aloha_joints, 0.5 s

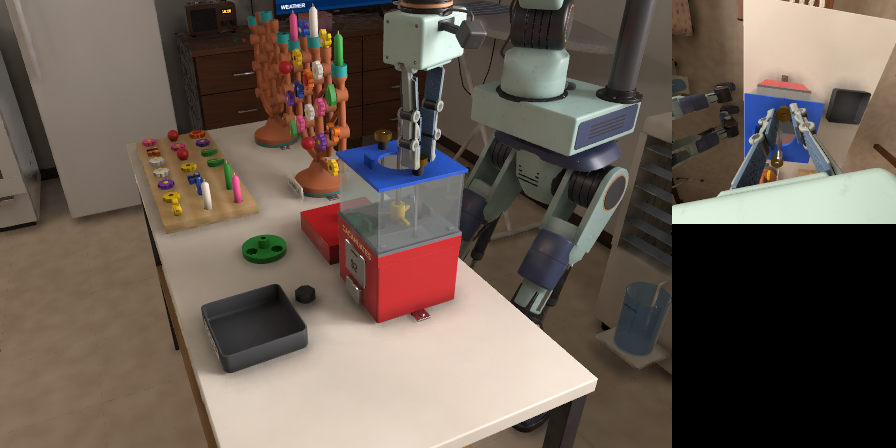R joints -29 33 -7 75 4 72 98, 551 229 273, 0 0 -100, 97 23 0, 23. Torso joints 309. Base. Camera 1033 771 578, -46 -73 -51, -84 55 -3
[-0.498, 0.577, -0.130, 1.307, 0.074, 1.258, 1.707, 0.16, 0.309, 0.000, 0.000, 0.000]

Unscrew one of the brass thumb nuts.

[-0.383, 0.575, 0.046, 1.306, -0.021, 1.257, 0.903, 0.09, 0.309, 0.000, 0.000, 0.000]
